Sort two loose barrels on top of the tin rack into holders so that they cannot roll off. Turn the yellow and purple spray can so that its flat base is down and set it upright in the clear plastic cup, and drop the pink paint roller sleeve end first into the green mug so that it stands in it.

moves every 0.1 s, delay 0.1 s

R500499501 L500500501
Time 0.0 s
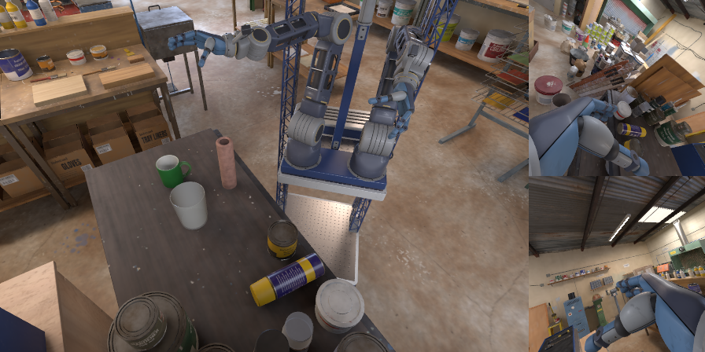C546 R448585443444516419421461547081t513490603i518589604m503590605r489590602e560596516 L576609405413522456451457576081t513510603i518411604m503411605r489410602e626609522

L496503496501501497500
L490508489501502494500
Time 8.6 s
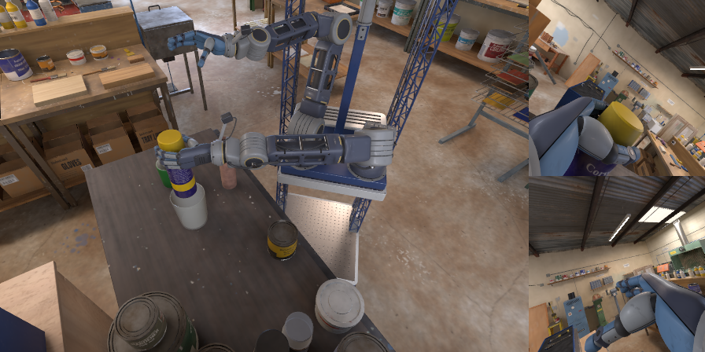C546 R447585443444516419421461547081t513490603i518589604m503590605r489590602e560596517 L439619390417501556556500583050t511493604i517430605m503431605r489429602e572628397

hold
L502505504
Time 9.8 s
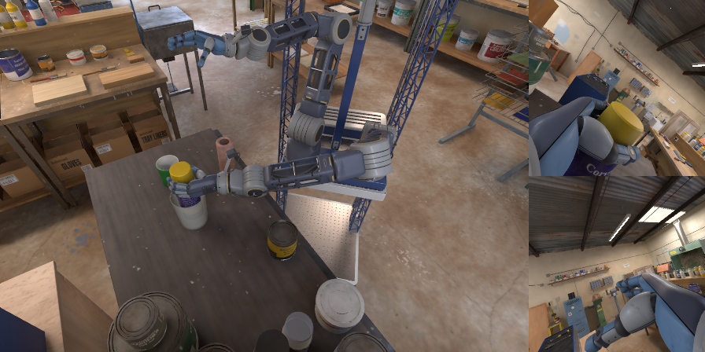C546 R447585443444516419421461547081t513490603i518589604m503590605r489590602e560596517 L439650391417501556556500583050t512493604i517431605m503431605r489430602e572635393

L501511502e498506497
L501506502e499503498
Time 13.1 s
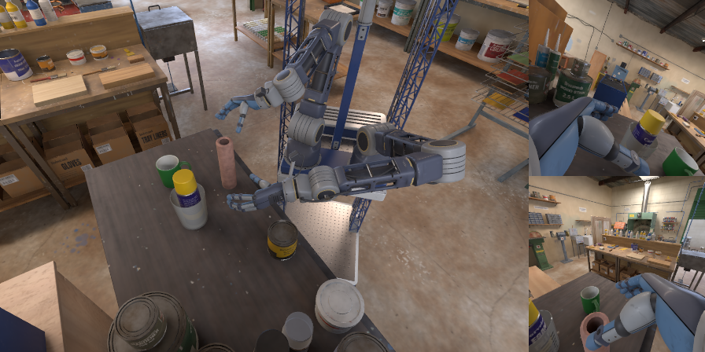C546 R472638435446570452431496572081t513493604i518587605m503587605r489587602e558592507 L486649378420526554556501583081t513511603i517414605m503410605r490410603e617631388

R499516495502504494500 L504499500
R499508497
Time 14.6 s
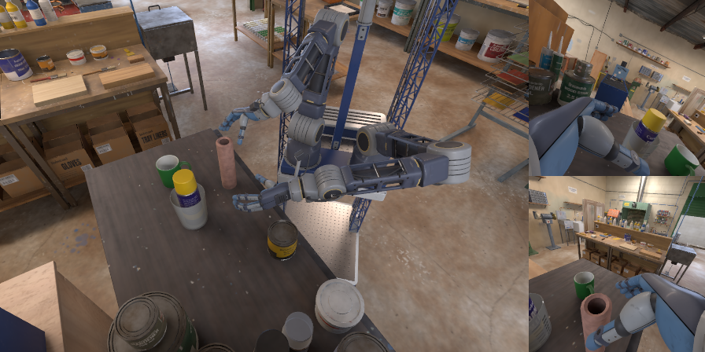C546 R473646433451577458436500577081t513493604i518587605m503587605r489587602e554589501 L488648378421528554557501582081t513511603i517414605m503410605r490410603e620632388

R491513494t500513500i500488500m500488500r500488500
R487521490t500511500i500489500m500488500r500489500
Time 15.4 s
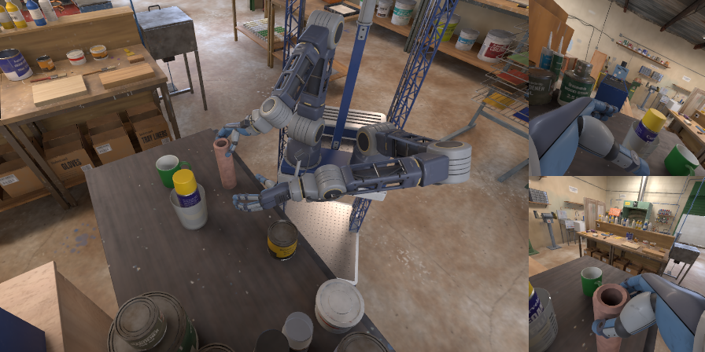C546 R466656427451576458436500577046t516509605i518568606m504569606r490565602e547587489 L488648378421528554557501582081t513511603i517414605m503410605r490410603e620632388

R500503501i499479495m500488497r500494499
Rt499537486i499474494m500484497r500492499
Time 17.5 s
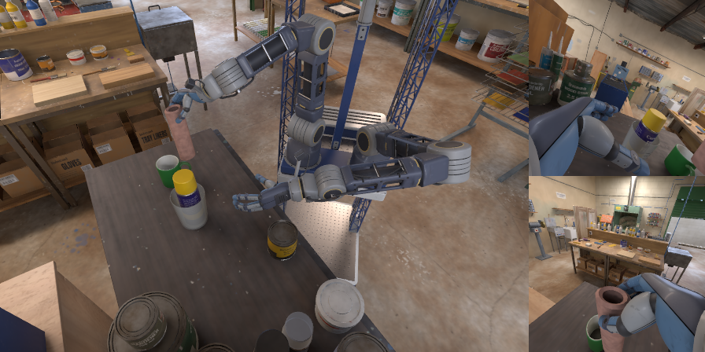C546 R431624430444574463444499583031t511518604i518561605m504562605r489561602e536587478 L488648378421528554557501582081t513511603i517414605m503410605r490410603e620632388

R467500505t501517496i499492499
R477510504499502501500m500494499
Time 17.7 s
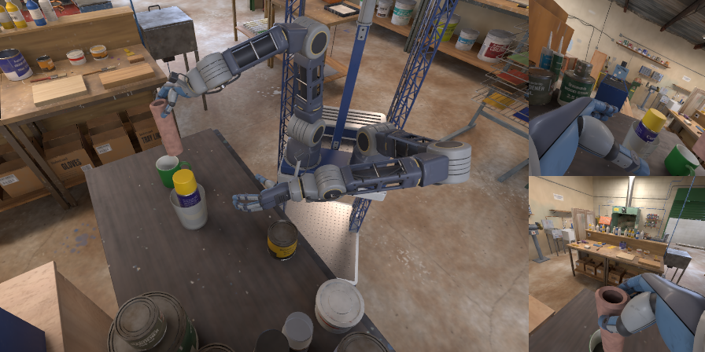C546 R422621431442573464446499584032t512518604i518561605m504562605r490561602e531587474 L488648378421528554557501582081t513511603i517414605m503410605r490410603e620632388

R489514502t501516497i500493499
R497512502t500515497r500497499
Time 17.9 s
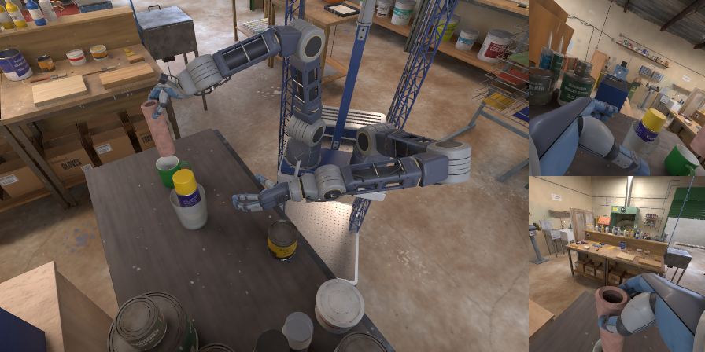C546 R417623431442573464447499585032t512517604i517561606m504562605r490561602e528588471 L488648378421528554557501582081t513511603i517414605m503410605r490410603e620632388

R500505501t500514497i500494498
Rt500513498m500495499
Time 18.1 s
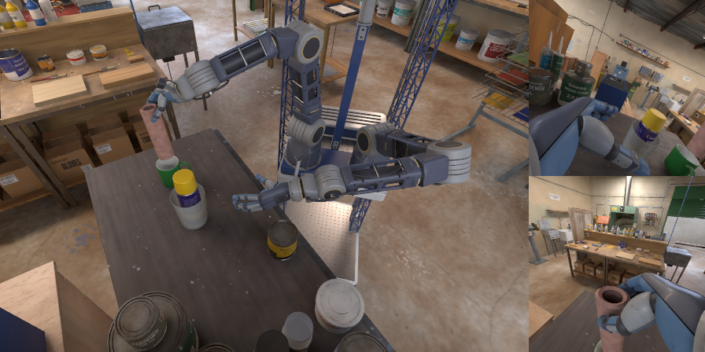C546 R416626431441573464447499585033t512517605i518561606m504563606r490561602e527588470 L488648378421528554557501582081t513511603i517414605m503410605r490410603e620632388

R501499501
Rt501517496i500493499m500494498
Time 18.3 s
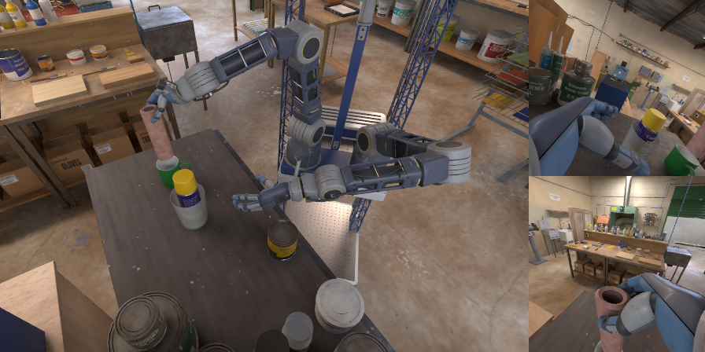C546 R415627431441573464447499585033t512516605i518562605m504563606r490561602e527588470 L488648378421528554557501582081t513511603i517414605m503410605r490410603e620632388

Rt502522494i500491498m500493498
R501500501t502523494i500490498
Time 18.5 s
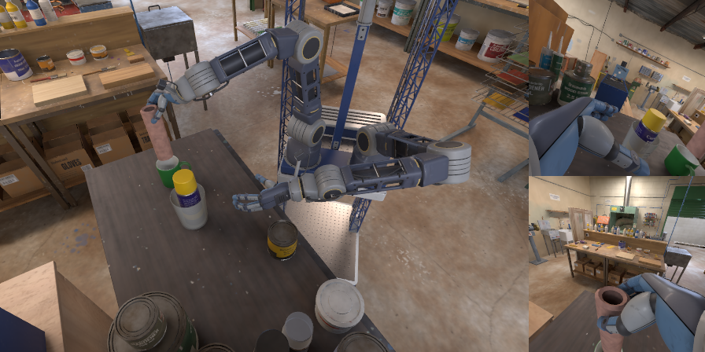C546 R415627431441573464447499585034t512516605i518561605m504563605r490561602e527588470 L488648378421528554557501582081t513511603i517414605m503410605r490410603e620632388

R501504502497501500500i500489498m500492498
R501508504494501499500
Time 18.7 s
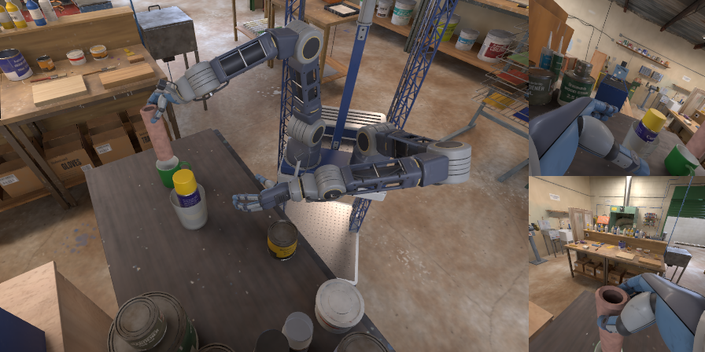C546 R416627431441573464447499585033t513517605i518562605m503563605r490561602e527588470 L488648378421528554557501582081t513511603i517414605m503410605r490410603e620632388

R500514504495500499500t501521494
R500519502
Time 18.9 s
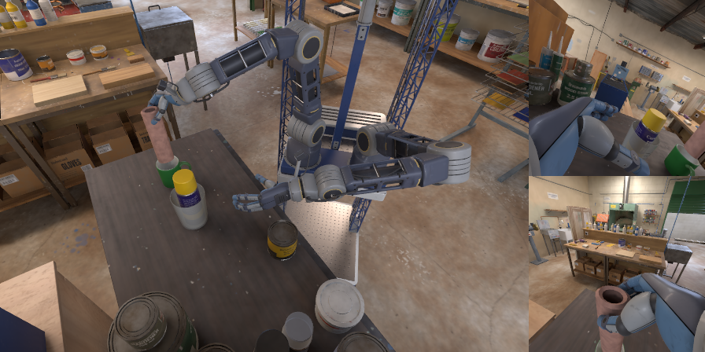C546 R416629432441571462448503585032t513517605i518561605m503562605r490561602e527588470 L488648378421528554557501582081t513511603i517414605m503410605r490410603e620632388

R501526501t501519495i500491498m500493498
R501530501t500518495
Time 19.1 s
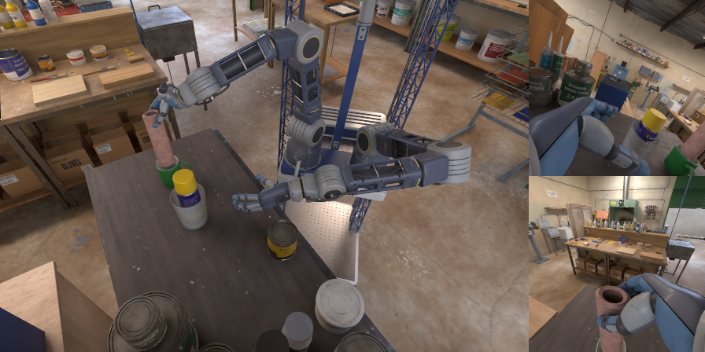C546 R415633432442571460448504585032t513517605i518561605m503562605r490561602e527588470 L488648378421528554557501582081t513511603i517414605m503410605r490410603e620632388

R501532501t500517496i500492498
R501531501m500494498
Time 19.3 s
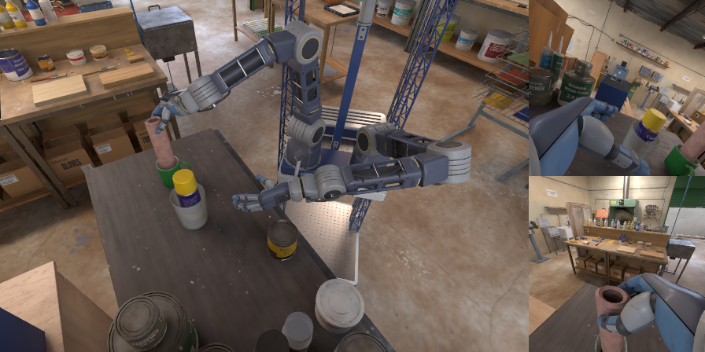C546 R415640432442571460448504585032t513517604i518561605m503562605r490561602e526589469 L488648378421528554557501582081t513511603i517414605m503410605r490410603e620632388

R501526502
R500521502t500519495i500491498m500493498
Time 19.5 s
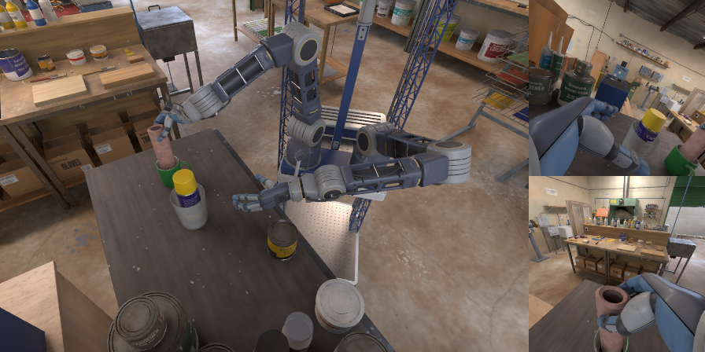C546 R416647432442571460447504585032t513517604i518561605m503562605r490561602e525589468 L488648378421528554557501582081t513511603i517414605m503410605r490410603e620632388

R500514501t501521494i500490498
R501508501t501522494i499489498m500492498
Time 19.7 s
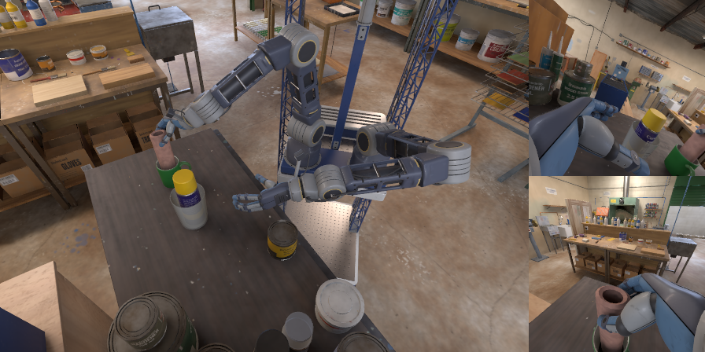C546 R415652432442571460447504585032t513517605i518561605m503562605r490561602e524589466 L488648378421528554557501582081t513511603i517414605m503410605r490410603e620632388

R501504502
hold
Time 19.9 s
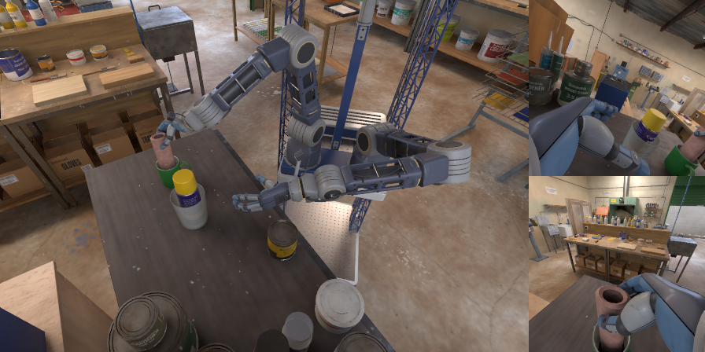C546 R415654432442571460448504585032t513517604i518562605m503562605r490561602e523590466 L488648378421528554557501582081t513511603i517414605m503410605r490410603e620632388

hold
Rt500520495i500490498
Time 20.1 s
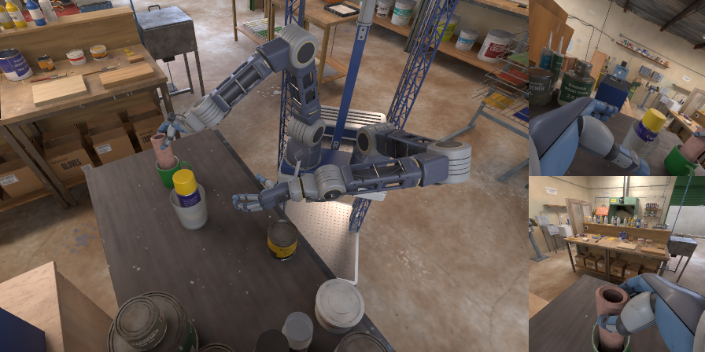C546 R416654432441571460447504585032t513518604i517561605m503562605r490560602e523590466 L488648378421528554557501582081t513511603i517414605m503410605r490410603e620632388

hold
hold
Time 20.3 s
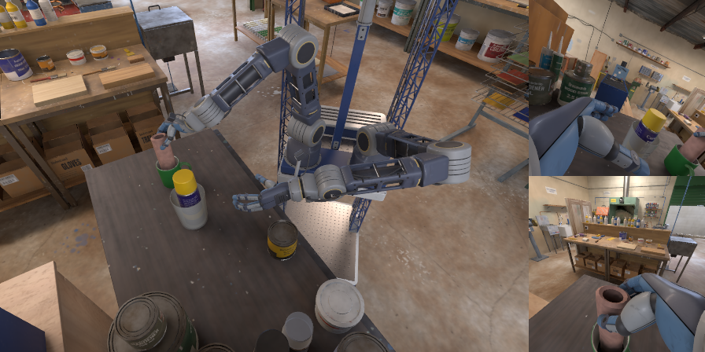C546 R416654432442571460448504585032t513518604i517561605m503562605r490560602e523590466 L488648378421528554557501582081t513511603i517414605m503410605r490410603e620632388

Rt499519495i500491498m501493498
hold
hold
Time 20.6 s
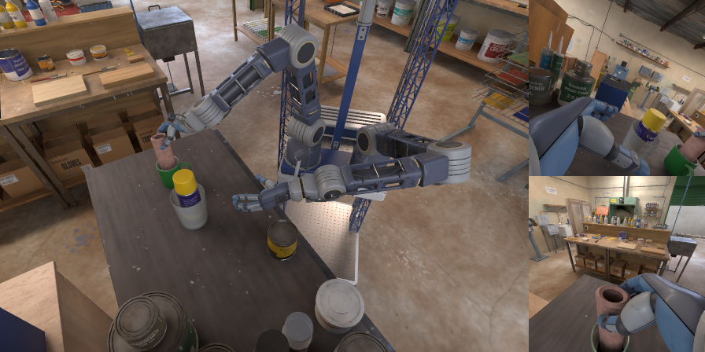C546 R416654432442571460448504585032t513517604i517561605m503562605r490560602e523590466 L488648378421528554557501582081t513511603i517414605m503410605r490410603e620632388

R501499501t499516497i500492499m500494499r500498500
R501498501t500507499i500497500m500498500r500499500
R501498502t500499500i500501500m500501500r500501500
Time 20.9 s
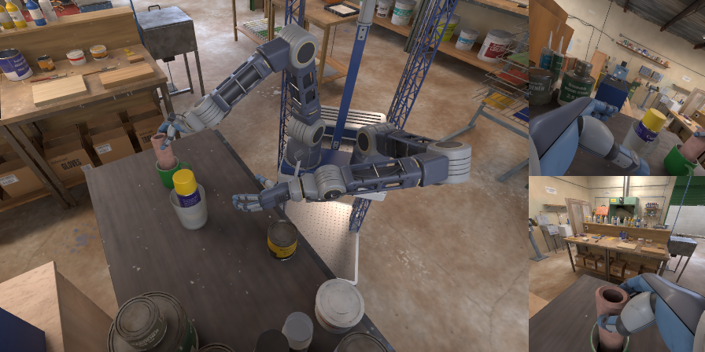C546 R416654432442571460448504585032t513517605i517562605m504562605r490560602e523590466 L488648378421528554557501582081t513511603i517414605m503410605r490410603e620632388

R501498502t500498500i500503500m500503500r500503500
R502498502t500496500i500504500m500504500r500505500
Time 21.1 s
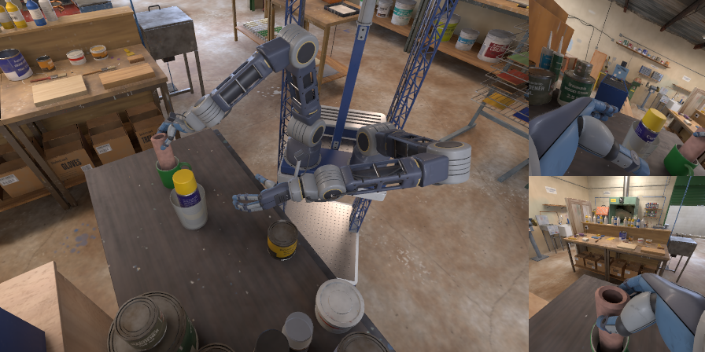C546 R416654432442571460448504585036t513515605i517563605m503564605r490561602e523590466 L488648378421528554557501582081t513511603i517414605m503410605r490410603e620632388

R502498502t500486500i500514500m500514500r500514500
R502498502t500474498i500524499m500523499r500520500
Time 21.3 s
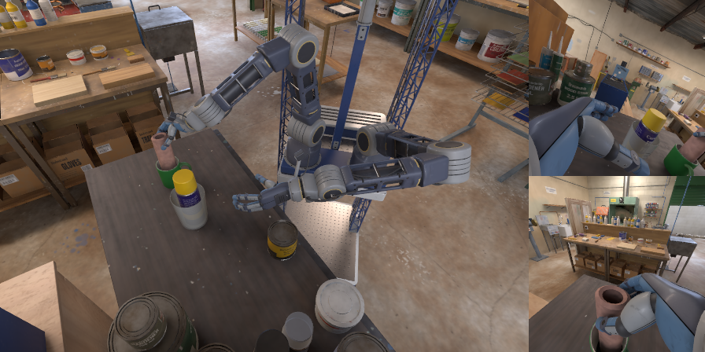C546 R416654432442571460448504585041t513513605i517566606m503567606r490565602e524590466 L488648378421528554557501582081t513511603i517414605m503410605r490410603e620632388

R502498502t500481498i500518499m500518499r500517500
R505493503t499491499r500511500
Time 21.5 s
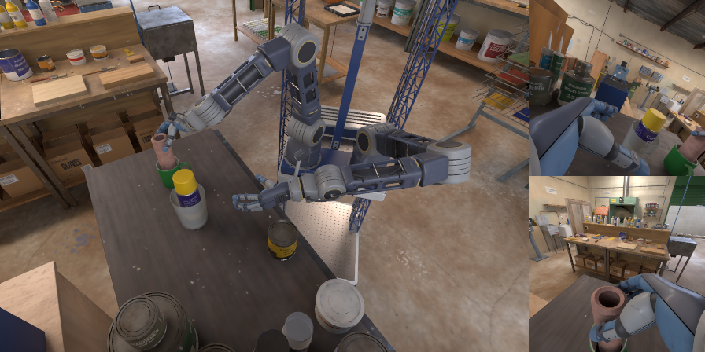C546 R416653432442571460448504585074t513496605i517583606m503582606r490579603e524589467 L488648378421528554557501582081t513511603i517414605m503410605r490410603e620632388

R509487505501500499500i500501500m500502500r500506500
R518477509501500498500
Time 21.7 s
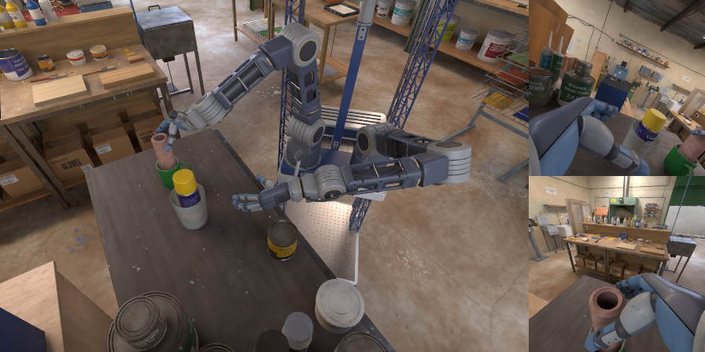C546 R418652433442571460448504585081t513491604i517587605m503587605r490585602e525589467 L488648378421528554557501582081t513511603i517414605m503410605r490410603e620632388

R526469512502500497500
R531467513502500497500
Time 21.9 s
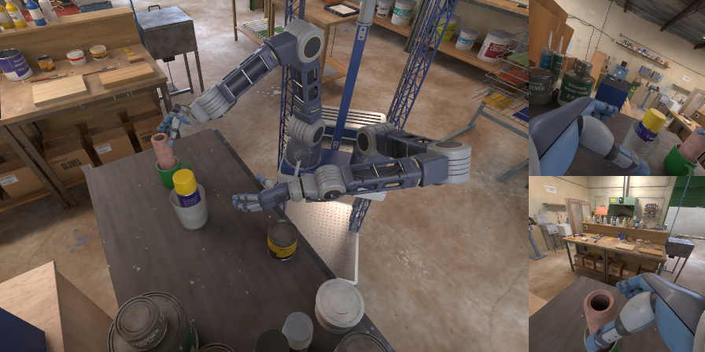C546 R422646435443572461448504585081t512492604i517587605m503587605r490587602e528588471 L488648378421528554557501582081t513511603i517414605m503410605r490410603e620632388

R532469511502500497500
R528473509502500497500
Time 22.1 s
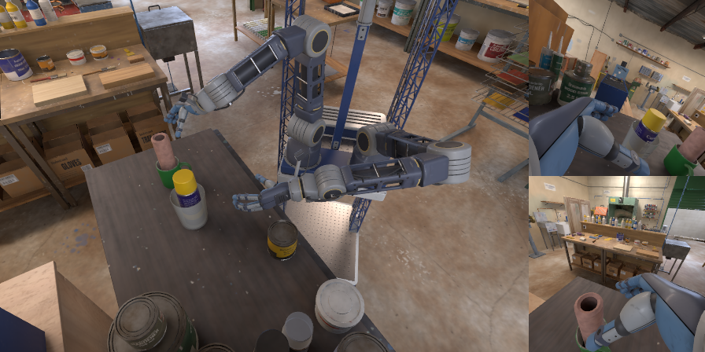C546 R429640437445574462448504585081t512492604i517587605m503587605r490587602e534587477 L488648378421528554557501582081t513511603i517414605m503410605r490410603e620632388

R523478507
R517484505501500499500
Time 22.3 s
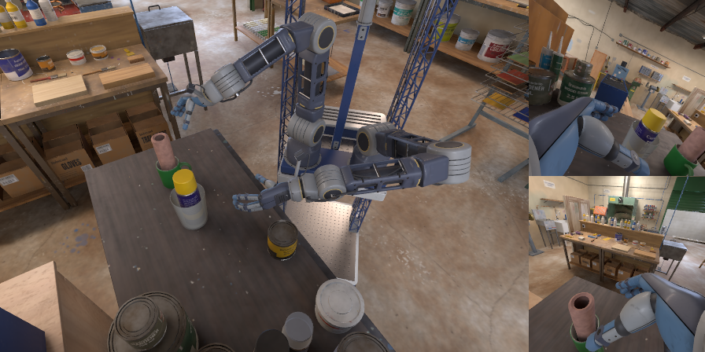C546 R434634439446576464448504585081t512492604i517587605m503587605r490587602e539587482 L488648378421528554557501582081t513511603i517414605m503410605r490410603e620632388

R512489504
R506494503500500499500
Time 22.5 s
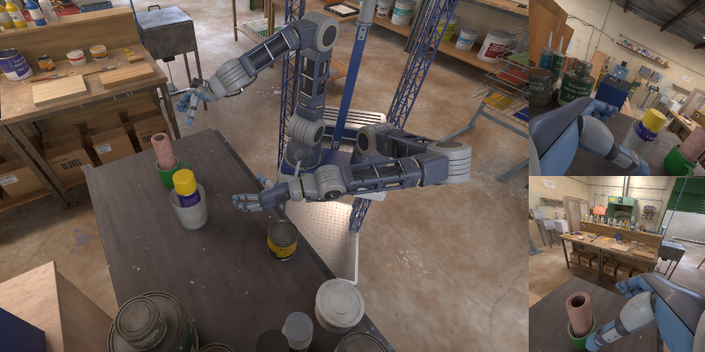C546 R438631440446576464448504585081t512492604i517587605m503587605r490587602e541587485 L488648378421528554557501582081t513511603i517414605m503410605r490410603e620632388

hold
hold
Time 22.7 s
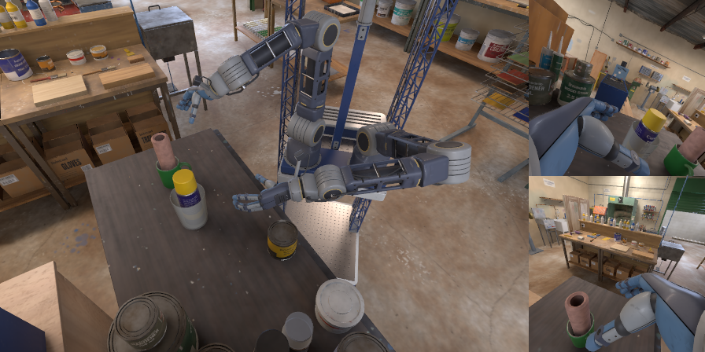C546 R439630440447577464448504585081t512492604i517587605m503587605r490587602e542587486 L488648378421528554557501582081t513511603i517414605m503410605r490410603e620632388

hold
hold
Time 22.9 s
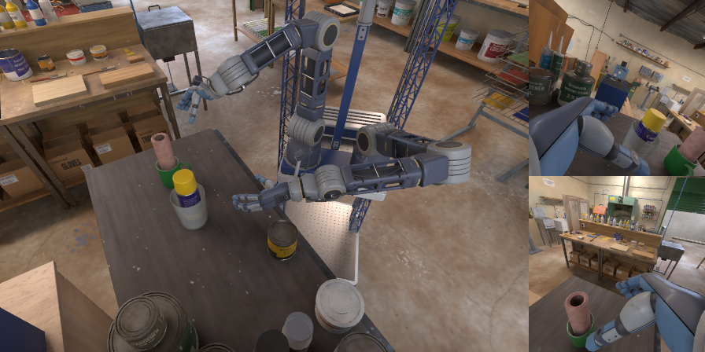C546 R439631440447577464448504585081t512492604i517587605m503587605r490587602e542587486 L488648378421528554557501582081t513511603i517414605m503410605r490410603e620632388

hold
hold
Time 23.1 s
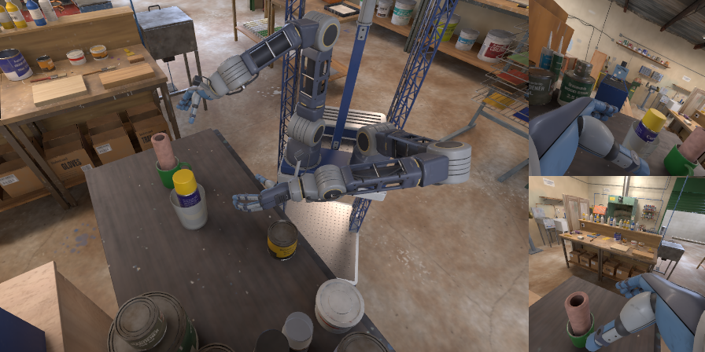C546 R439631440447577464448504585081t512492604i517587605m503587605r490587602e542587486 L488648378421528554557501582081t513511603i517414605m503410605r490410603e620632388

hold
hold
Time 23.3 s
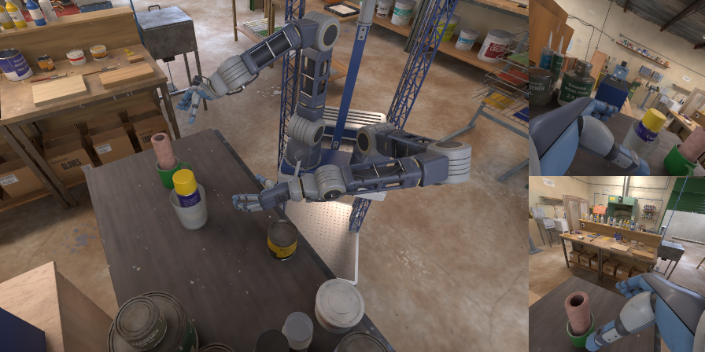C546 R439631440447577464448504585081t512492604i517587605m503587605r490587602e542587486 L488648378421528554557501582081t513511603i517414605m503410605r490410603e620632388

hold
hold
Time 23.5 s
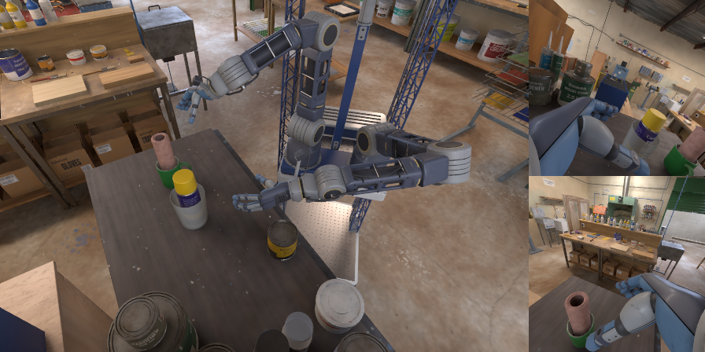C546 R439631440447577464448504585081t512492604i517587605m503587605r490587602e542587486 L488648378421528554557501582081t513511603i517414605m503410605r490410603e620632388

done
